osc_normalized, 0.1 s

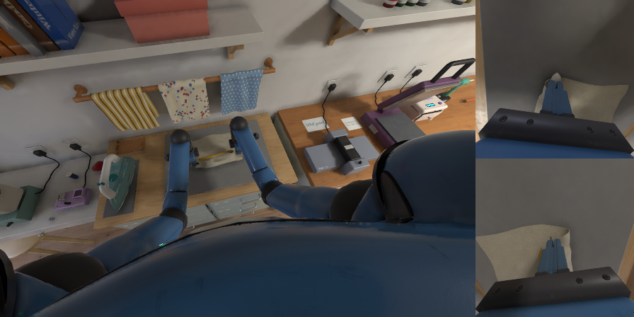R 533 -121 910, 0 0 -100, -100 -7 0, 2. L 521 127 908, 0 1 -100, 100 7 0, 2. Base. Camera 94 -15 1663, 47 -11 -88, -23 -97 0

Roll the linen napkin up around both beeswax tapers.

[0.003, -0.003, 0.014, 0.000, 0.000, 0.000, 0.93, -0.002, -0.001, 0.013, 0.000, 0.000, 0.000, 0.93, 0.000, 0.000, 0.000]
